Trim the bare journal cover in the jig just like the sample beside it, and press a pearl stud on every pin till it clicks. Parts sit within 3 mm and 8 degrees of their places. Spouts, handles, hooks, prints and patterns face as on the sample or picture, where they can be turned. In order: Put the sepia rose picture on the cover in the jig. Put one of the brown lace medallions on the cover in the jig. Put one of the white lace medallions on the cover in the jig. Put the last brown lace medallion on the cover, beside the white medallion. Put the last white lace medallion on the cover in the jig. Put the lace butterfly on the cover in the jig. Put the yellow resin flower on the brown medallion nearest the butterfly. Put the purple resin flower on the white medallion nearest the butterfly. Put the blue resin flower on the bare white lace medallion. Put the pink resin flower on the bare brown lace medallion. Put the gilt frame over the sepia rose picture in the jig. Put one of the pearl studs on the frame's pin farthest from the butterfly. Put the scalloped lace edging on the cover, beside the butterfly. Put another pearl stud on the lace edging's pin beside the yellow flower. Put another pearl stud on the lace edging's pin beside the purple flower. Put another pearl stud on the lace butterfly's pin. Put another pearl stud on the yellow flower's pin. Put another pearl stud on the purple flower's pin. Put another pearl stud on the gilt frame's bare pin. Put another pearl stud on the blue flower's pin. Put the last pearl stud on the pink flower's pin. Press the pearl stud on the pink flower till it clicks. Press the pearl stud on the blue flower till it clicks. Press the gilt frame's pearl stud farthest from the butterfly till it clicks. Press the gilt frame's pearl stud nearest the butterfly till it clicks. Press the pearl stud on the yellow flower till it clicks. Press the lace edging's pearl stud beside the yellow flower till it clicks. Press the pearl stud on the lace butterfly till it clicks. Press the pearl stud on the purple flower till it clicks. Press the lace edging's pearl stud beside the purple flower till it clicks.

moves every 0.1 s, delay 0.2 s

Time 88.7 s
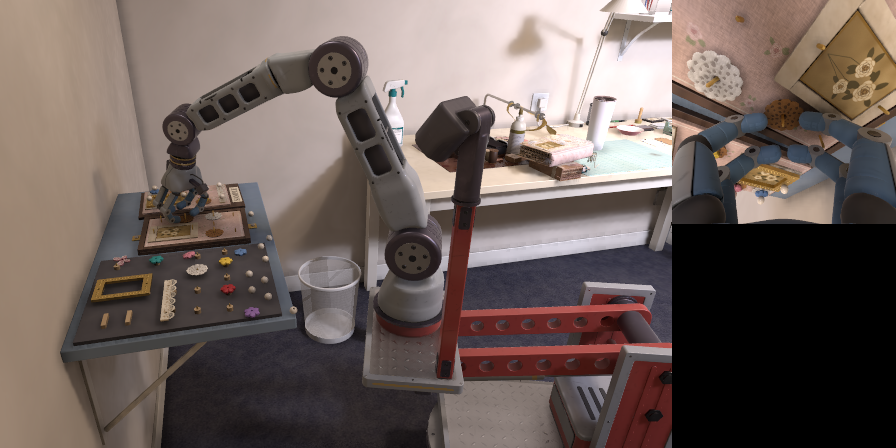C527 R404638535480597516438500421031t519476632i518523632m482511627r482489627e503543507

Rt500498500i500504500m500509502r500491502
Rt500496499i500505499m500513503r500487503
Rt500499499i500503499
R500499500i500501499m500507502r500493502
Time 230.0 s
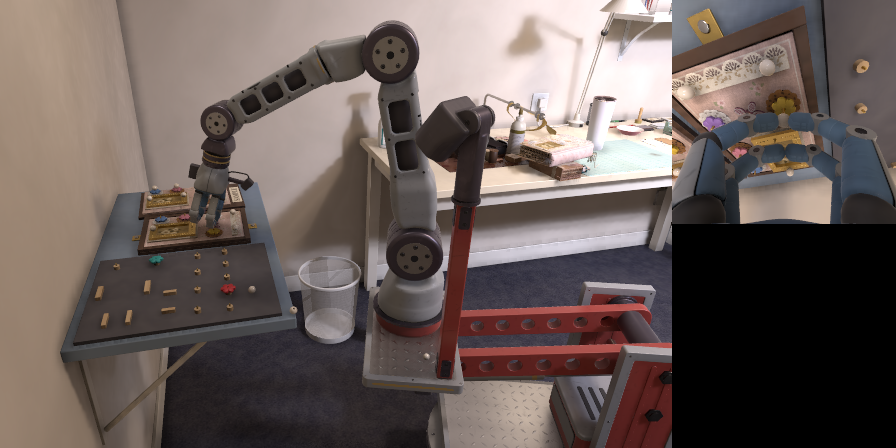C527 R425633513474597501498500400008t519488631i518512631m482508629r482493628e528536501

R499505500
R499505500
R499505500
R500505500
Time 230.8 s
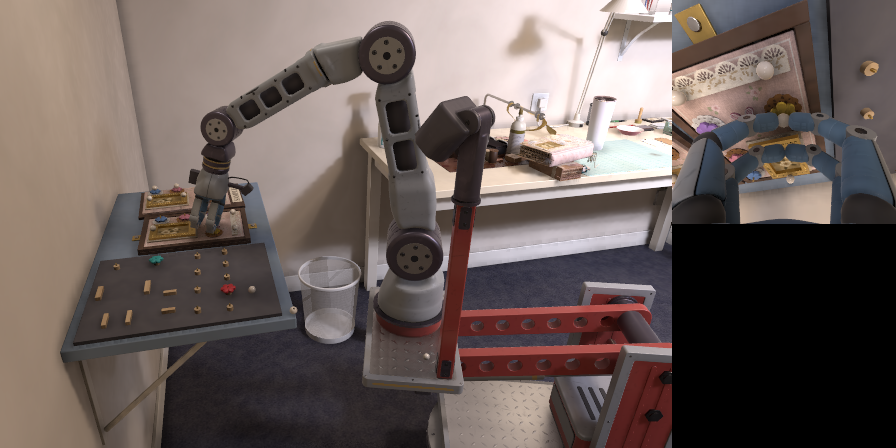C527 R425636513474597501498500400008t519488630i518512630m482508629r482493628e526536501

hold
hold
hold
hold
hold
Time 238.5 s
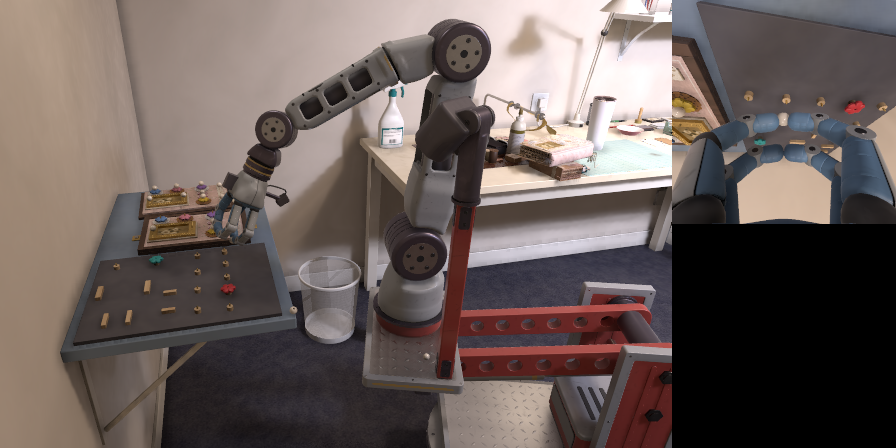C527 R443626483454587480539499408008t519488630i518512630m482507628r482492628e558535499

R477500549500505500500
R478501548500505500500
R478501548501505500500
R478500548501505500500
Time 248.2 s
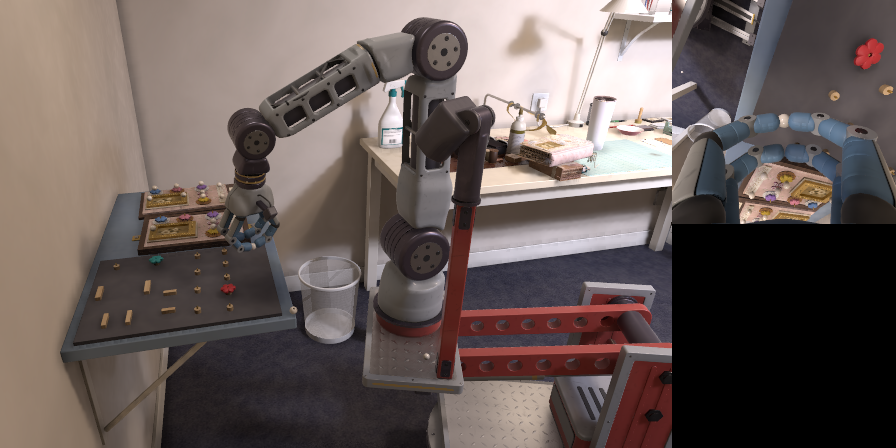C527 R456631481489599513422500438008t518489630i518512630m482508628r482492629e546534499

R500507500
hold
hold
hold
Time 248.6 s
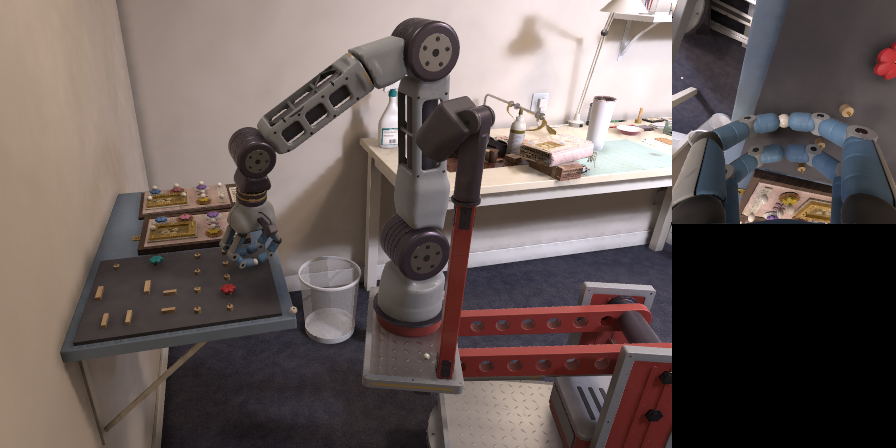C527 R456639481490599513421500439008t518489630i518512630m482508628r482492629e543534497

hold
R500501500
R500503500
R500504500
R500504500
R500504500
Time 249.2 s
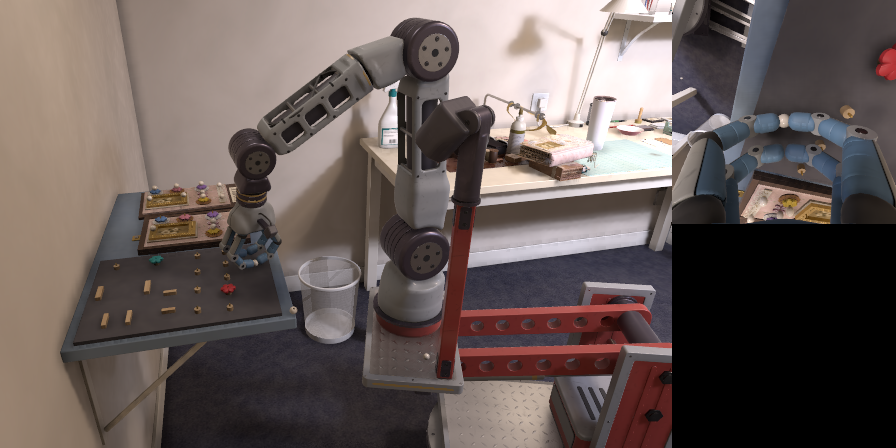C527 R456640480490599513421500439008t518489630i518512630m482508628r482492629e542534497

R500504500
hold
R500499500
hold
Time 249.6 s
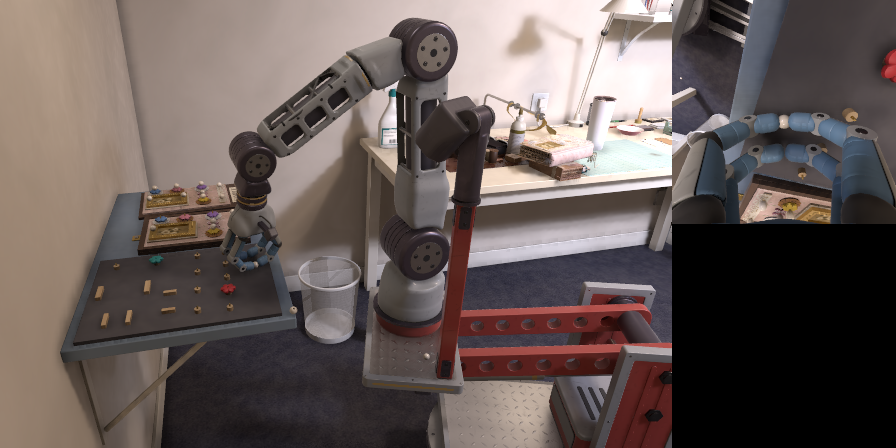C527 R456641480490599513421500439007t518489630i518512630m482508628r482492629e542534497

hold
hold
hold
hold
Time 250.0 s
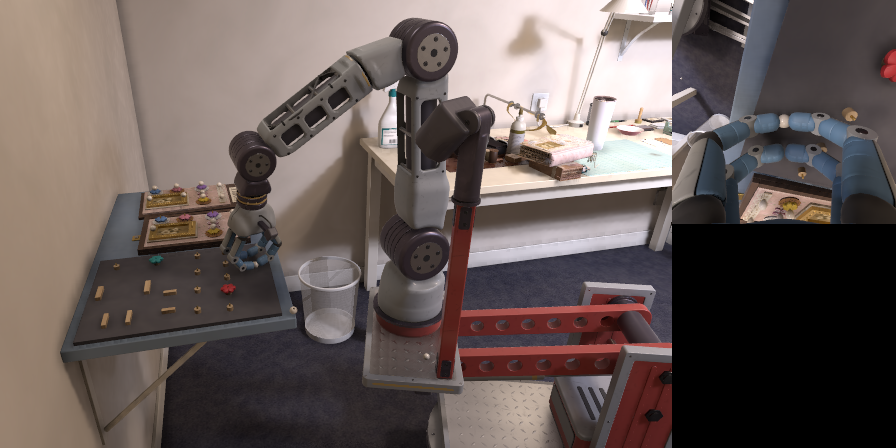C527 R456641480490599513421500439008t518489630i518513630m482508628r482492629e542534497

Rt500501499i500498499
Rt500501500i500499500
R499499500t500499500i500501500m500501500r500499500
hold
R500500500t500498500i500501500m500502500r500498500
Ri500502500m500502500r500498500
Rt500496500i500504500m500504500r500496500
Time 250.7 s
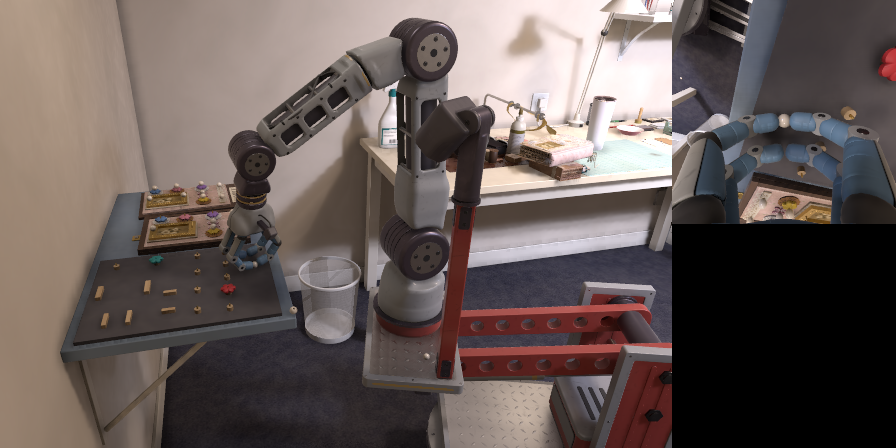C527 R456640480490599513421500439010t518488631i518514631m482509628r482491629e542534497

Ri500503500m500504501r500495501
R500499500i500501500m500504502r500495502
R500498500m500503502
R500494500m500503501r500497501
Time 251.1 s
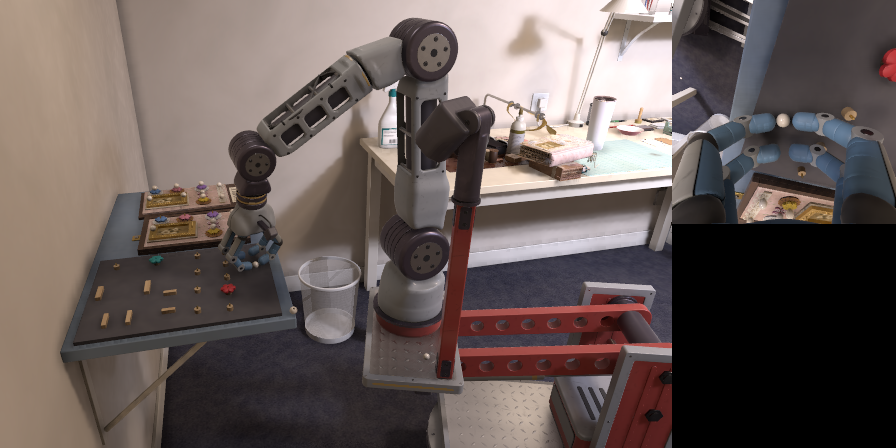C527 R456640480490599513421500439017t518484631i518517631m482513629r482487629e542534497

R500491500
R500489501
R500489500
R500493500
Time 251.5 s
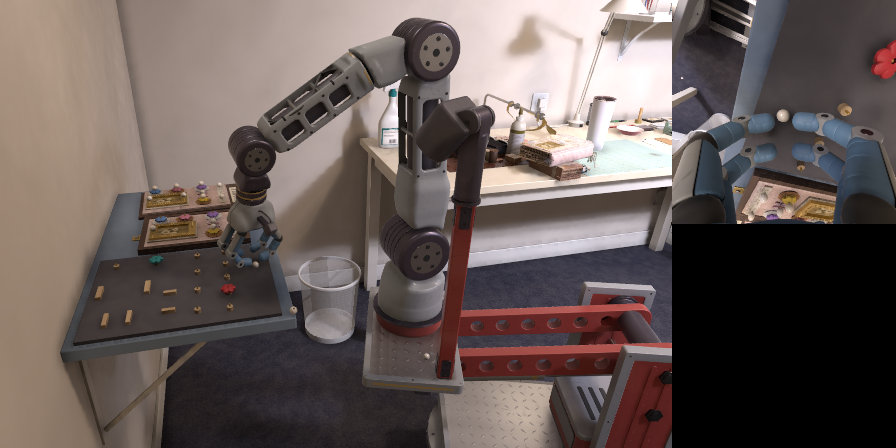C527 R456638480490599513421500439017t518483631i518516631m482516630r482484630e543534498

hold
hold
hold
hold
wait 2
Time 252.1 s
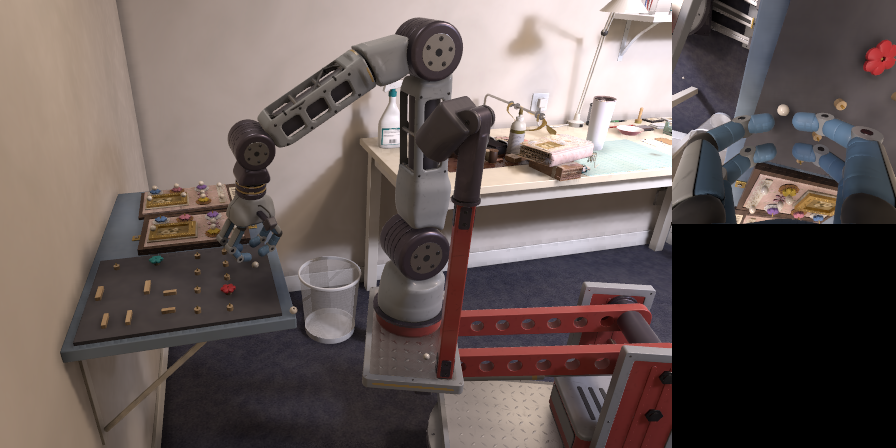C527 R456635481490599513421500439017t518483631i518516631m482516630r482484631e544534498

R500500501499502499500t500504500i500497500m500497500r500503500
R500500501498504499500t500506500i500495500m500496500r500505500
R500500502498507499500i500495500m500496500r500505500
R500500503497509498500t500504500i500495500m500496500r500505500
R500500504496511497500t500503500i500495500m500496500r500505500
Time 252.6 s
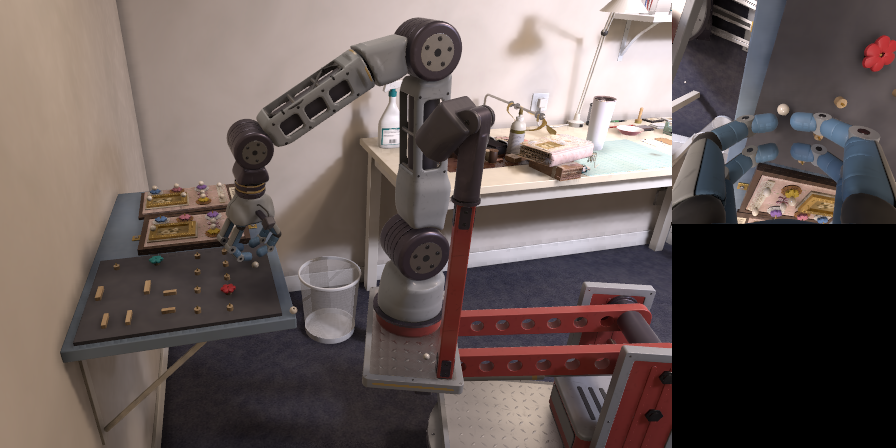C527 R456635481492599511418500442010t518488631i518513631m482514630r482487631e544534498

R500500505496512497500t500503500i500495500m500496500r500505500
R500500504497511498500t500503500i500495500m500496500r500505500
R499500503497509499500t500504500i500496500m500495500r500504500
R500500502498506499500t500504500i500497500r500503500
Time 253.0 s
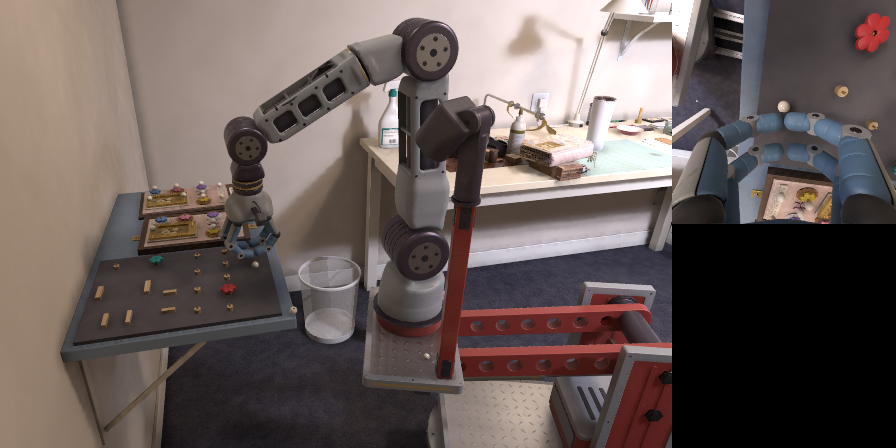C527 R456635483497600507410500456000t518492631i518508631m482509630r482492631e543534498

R500500501t500501499i500496498m500497499r500503498
Rt500502498i500495497m500496498r500505497
Ri500494497
Rr500505498
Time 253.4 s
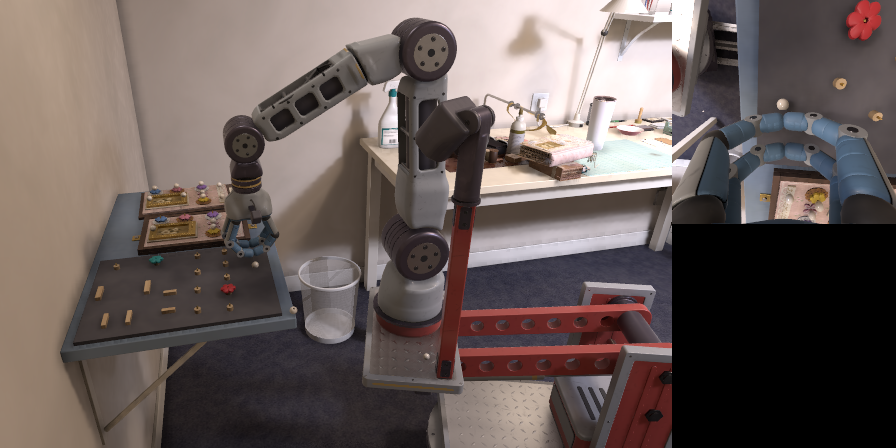C527 R456635483498600505407500463000t518493631i518506631m482507631r482494631e542534498

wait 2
R503504492500501500500
R506508486i500496498m500497498r500504498
R504509489500501500500
R501507496t500502499
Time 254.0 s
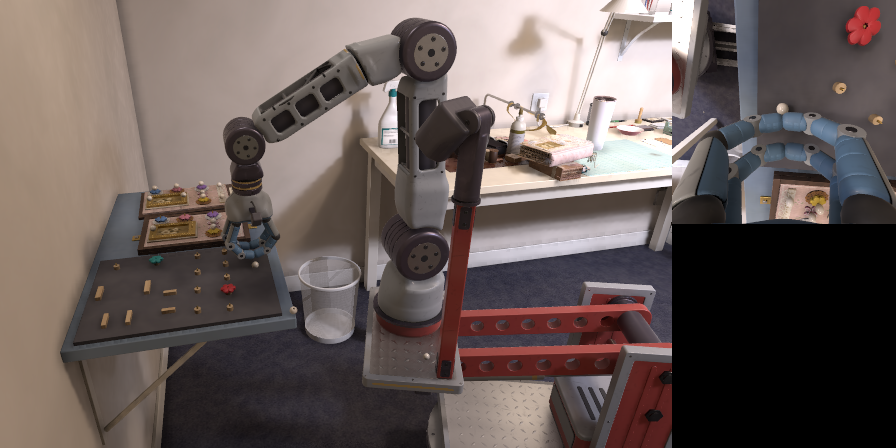C527 R457636481498600505407500463000t518493631i518505631m482507631r482495631e542534498

R500505499
Rt500501498i500497497m500497498r500503497
R500501500
Ri500497498r500503498
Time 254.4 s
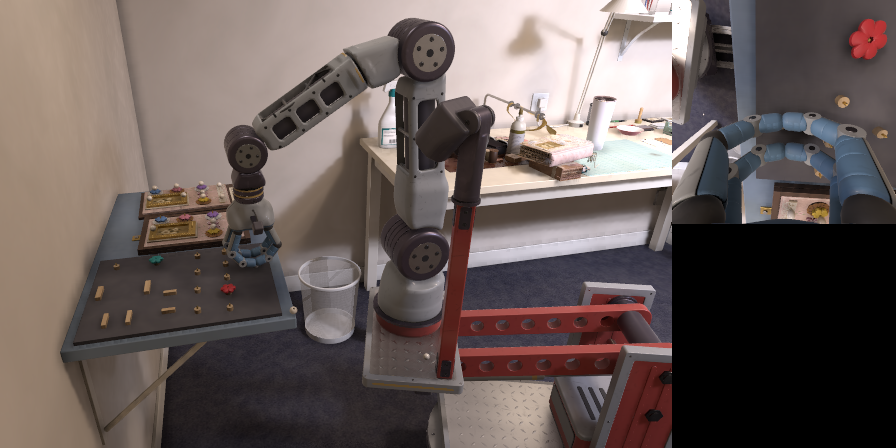C527 R458639479498600505407500464000t518493631i518505631m482507631r482495631e541534497

R499500502
R499500504m500498499
R498500505r500503498
R498500505t500503498i500495497m500496497r500505497
R498500505t500506497i500491495m500491495r500509495
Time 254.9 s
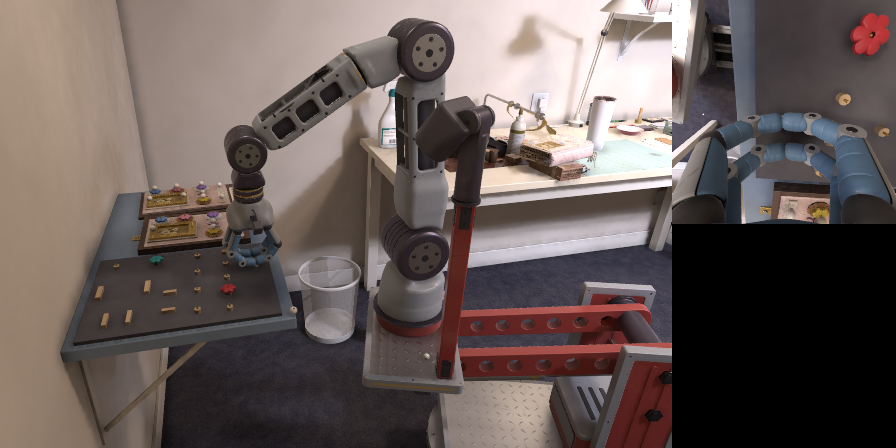C527 R457639480498600505407500464000t518493630i518505630m482507630r482495630e541534497

R498500505t500508495i500488492m500488492r500513492
Rt500509495i500487492m500487492r500513492
Rt500510495i500486491m500486492r500514491
R500498500t500510494i500485490m500485491r500515490
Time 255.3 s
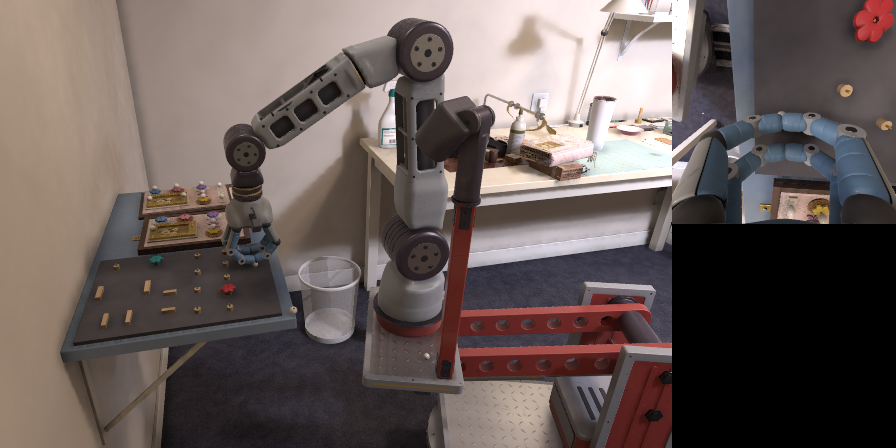C527 R456639482498600505407500464000t518493630i518505630m482507629r482496630e540534497

R500496500
R500493500i500484490
R500492501
R499493504
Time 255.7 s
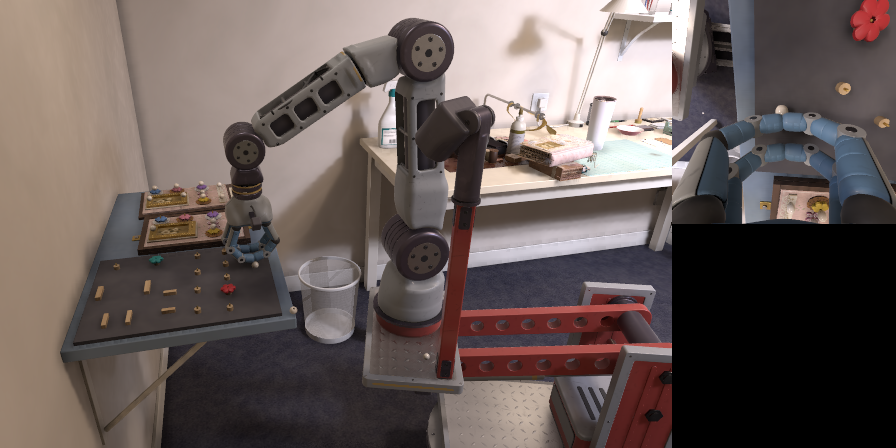C527 R456638482498600505407500464000t518494630i518505630m482506629r482496630e541534497

R498495507
hold
R500499502t501508494i500487491m500488493r500512492
Rt501504498i500493496m500495497r500506497
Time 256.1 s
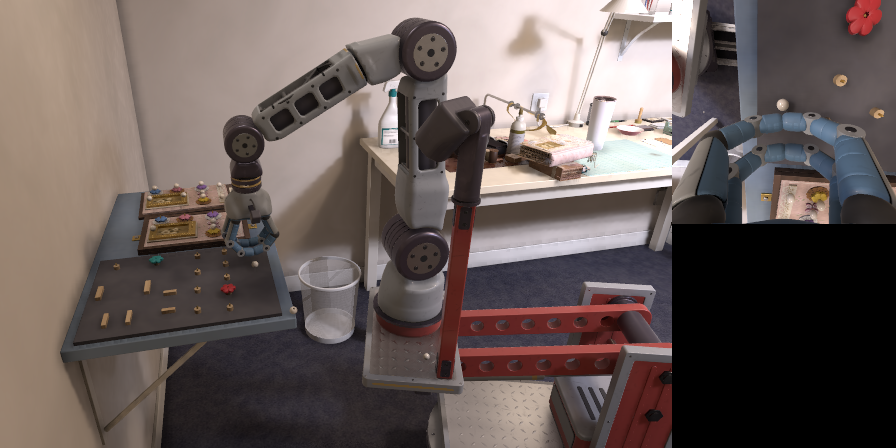C527 R456635484498600505407500464000t518494630i518505631m482506629r482496630e542534498

Rt500501499i500498498m500499499r500502499
Rt500500499r500501499
hold
Rm500498499
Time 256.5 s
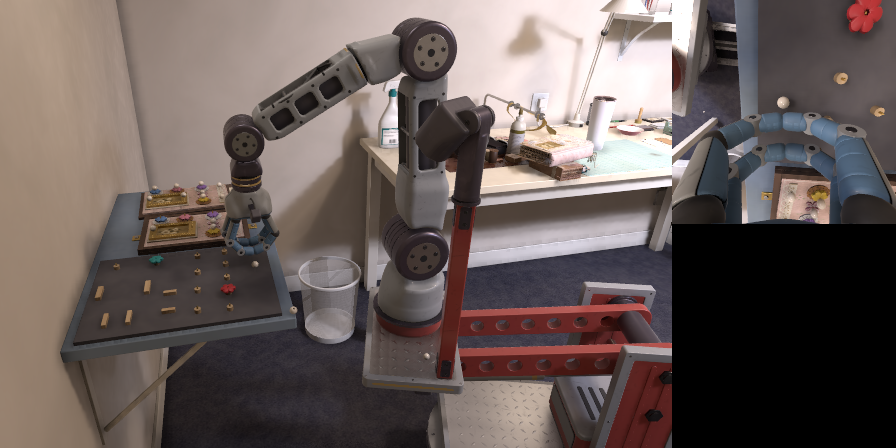C527 R456635484498600505407500464000t518493631i518505631m482507630r482495630e542534498

hold
hold
Ri500498499
R500501499
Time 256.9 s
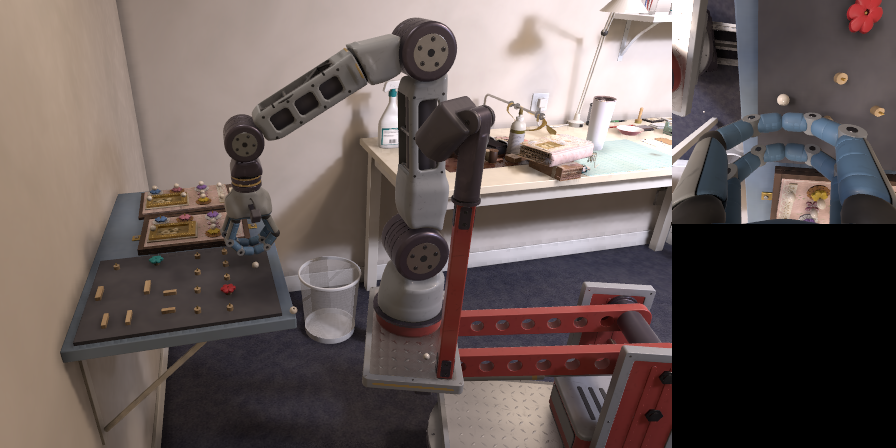C527 R456635484498600505407500464000t519492630i518505630m482508630r482495630e542534498

R503505490500502500500
R506508482500503500500
R505509486
R502507494499501500500
R500505499
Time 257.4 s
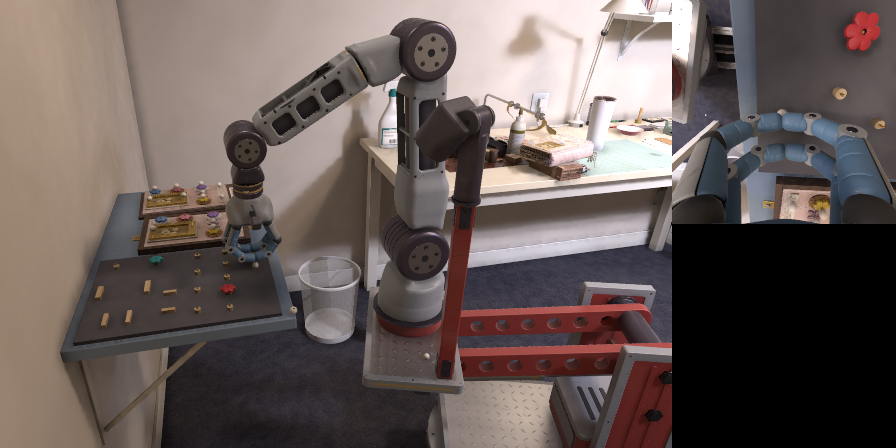C527 R458637480498600505406500466000t519492630i518505630m482508630r482495630e542534497

R500503500
hold
R500501501t500501499
R499500503
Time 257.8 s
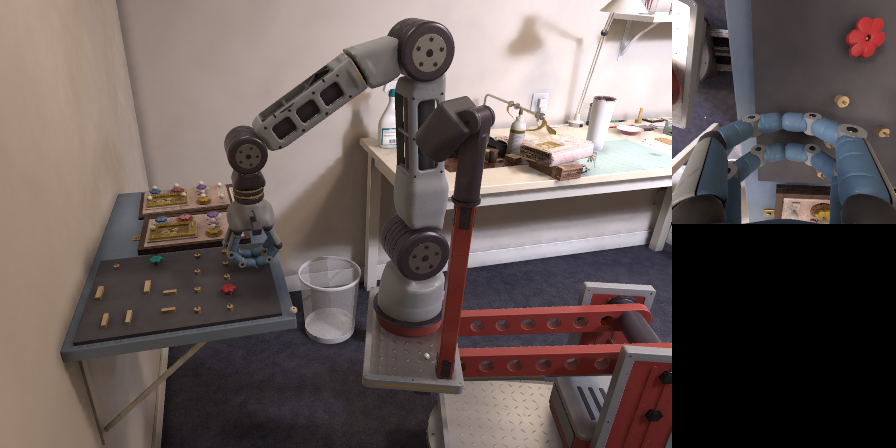C527 R458639479498600504406500467000t519492630i518505630m482508630r482495630e541534497

R498500504
R498500505t500504498i500494496m500494497r500506496
R498500505t500505498r500507496
R498500505i500493496
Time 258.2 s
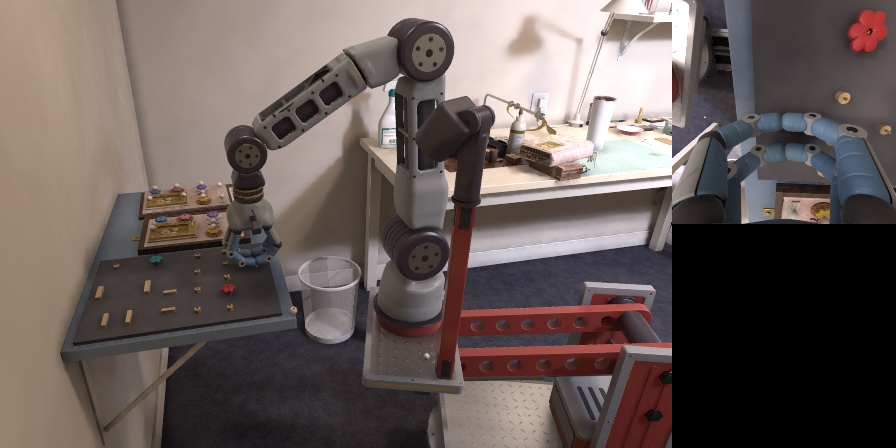C527 R457639480498600504406500467000t519492630i518505630m482508630r482495630e540534497

R498501505t500505498m500493496r500507496
R498501505t500506497i500491495m500491495r500509495
R498501505t500507497i500489494m500489494r500511494
R498501506t500508496i500487493m500488493r500512493
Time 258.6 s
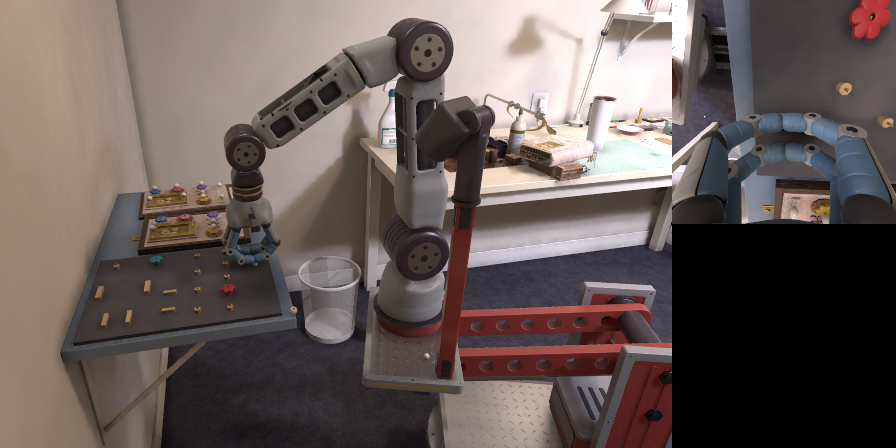C527 R457639482498600504406500467000t519494629i518505630m482507630r482495630e540534497

R498501505t500509495i500486492m500486492r500514491
Rt500510494i500484490m500485490r500515490
R500501501m500485491
R500499501
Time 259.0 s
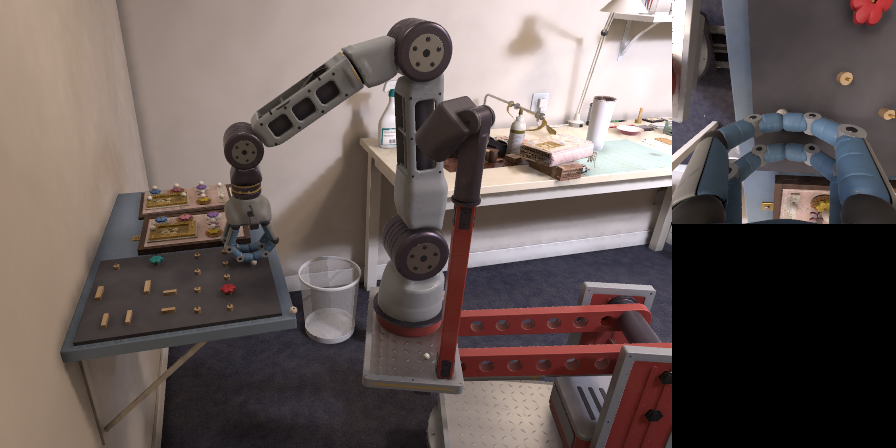C527 R456639484498600504406500467000t519494630i518505630m482507630r482495630e540534497

R500497500
R500494500
R501492500
hold
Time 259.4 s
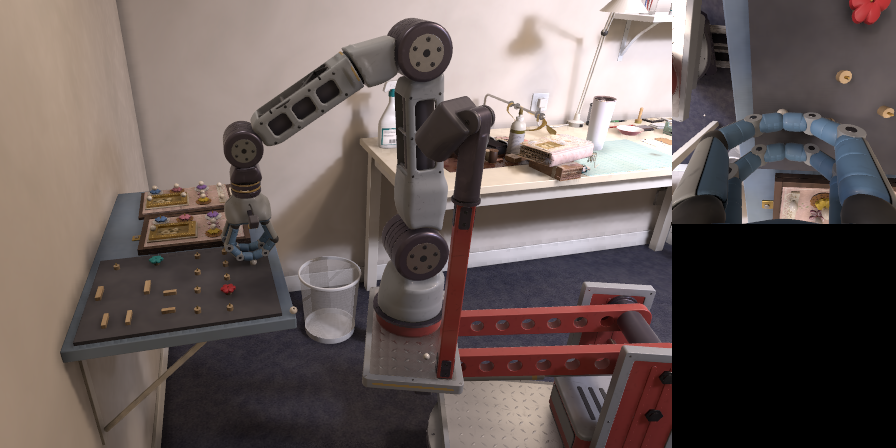C527 R456638484498600504406500467000t519494630i518505630m482507630r482495630e540534497

hold
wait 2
Rt500508495i500487492m500488493r500513492
R500500500502500501500t500505496i500491494m500491494r500509494
R500499500506500502500t500500498i500497497m500496497r500503497
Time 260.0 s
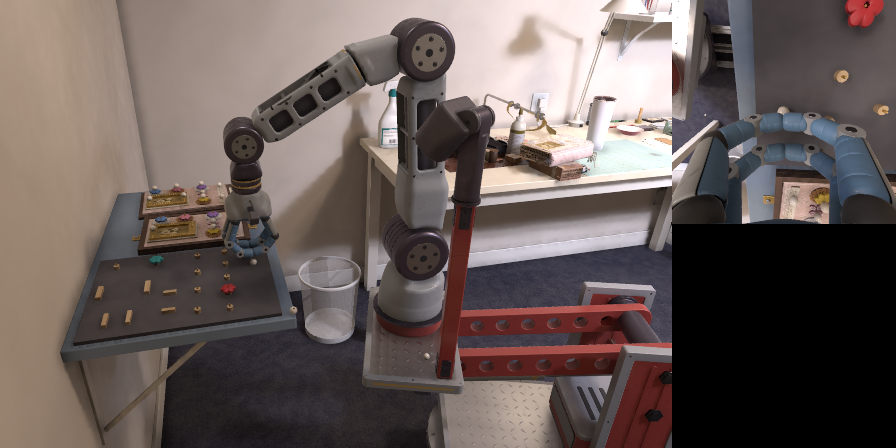C527 R456636484498600504406500467000t519494630i518505630m482507630r482495630e541534498

R501498499511500504500t500493500i500507499m500505499r500493499
R501498499513500505500t500488501i500513500m500511500r500487500
R501499499512500504500i500512501m500511501r500488501
R501499500508500502500t500495500m500507501
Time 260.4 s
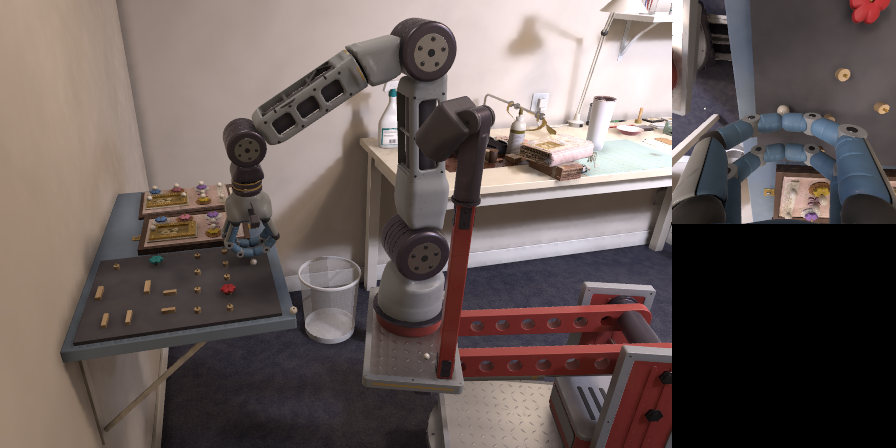C527 R456636485495599513406500467000t519492629i518506629m482507629r482494630e542534497

R501500500503500501500t500499500i500503501r500497501
hold
Rt500501500
Rr500501500
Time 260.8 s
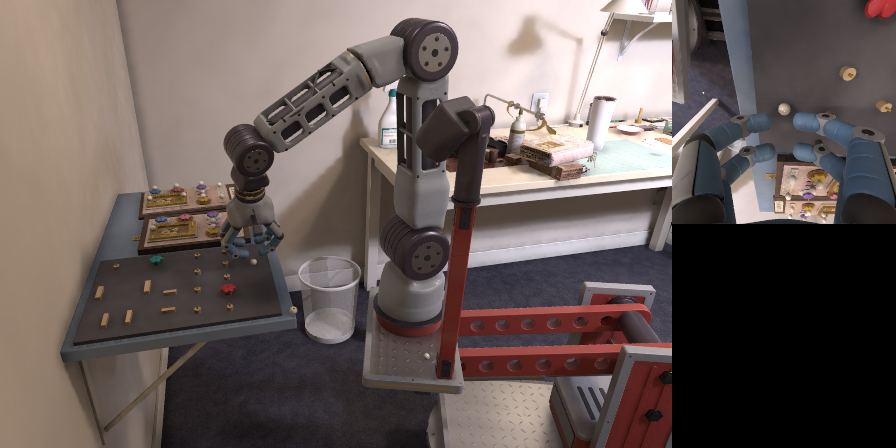C527 R456635485491597524406500467019t519482630i518517630m482517630r482482631e542534497

Ri500499500m500499500
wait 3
R500499500500499500500
R499499500500497500500
R498499500500494500500
R497499500500492500500
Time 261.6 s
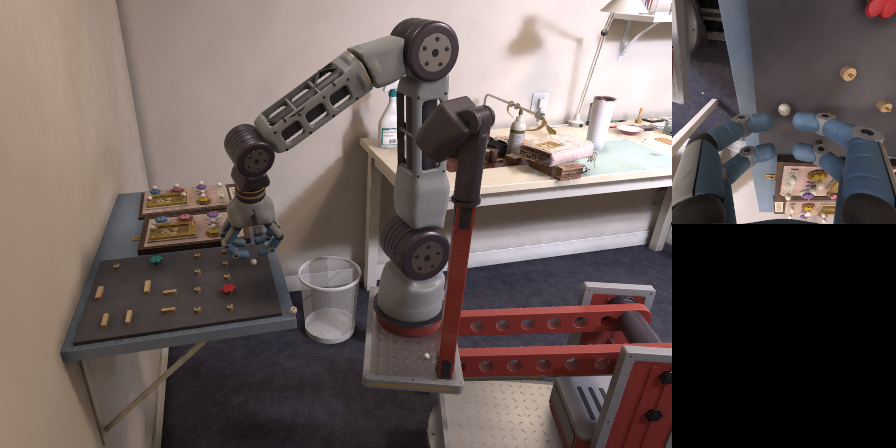C527 R456635485491597524406500466018t519483630i518517631m482517630r482483631e542534497

R498500500500492500500
R499502500500493500500
R499502500500495500500
R499501500500497500500
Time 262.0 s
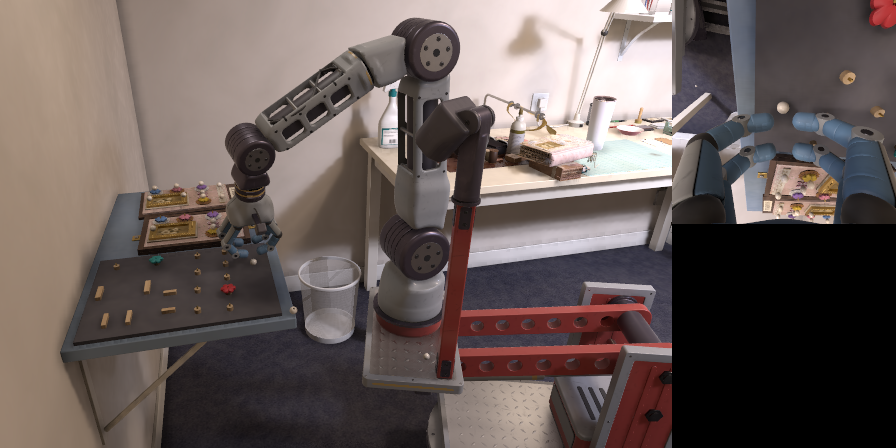C527 R455635485489597523410500457018t519483630i518517631m482517630r482483631e543534497

hold
hold
hold
hold
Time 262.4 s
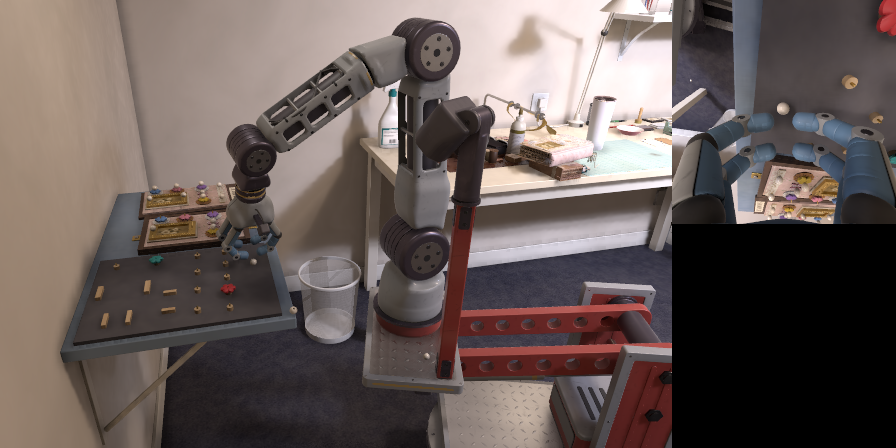C527 R455636485488597523412500452018t519483630i518517631m482517630r482483631e543534497

hold
R501505499
R501509499
R500510499
R500508500
R500506500
R500504500
